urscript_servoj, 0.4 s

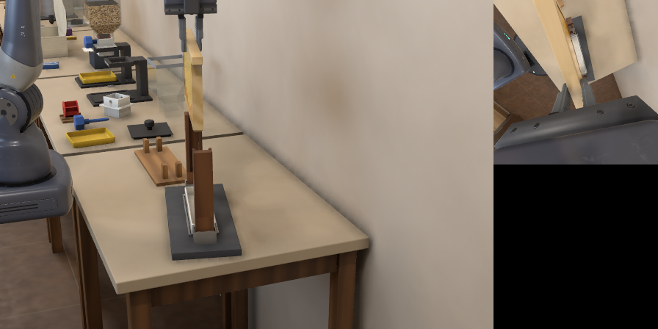R joints 23 17 66 0 97 77, 447 -159 420, 0 1 -100, 98 -17 0, 22. Torso joints 473. Base. Camera 34 -1810 777, 29 89 -35, 95 -31 -1
servoj([0.3939, 0.3041, 1.1524, 0.0062, 1.6877, 1.3519])
rq_move(204)
set_torso([0.473])
set_base([0.000, 0.000, 0.0000])

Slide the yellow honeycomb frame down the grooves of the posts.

servoj([0.4167, 0.3254, 1.1792, 0.0091, 1.6324, 1.3377])
rq_move(255)
set_base([0.000, 0.000, -0.0005])
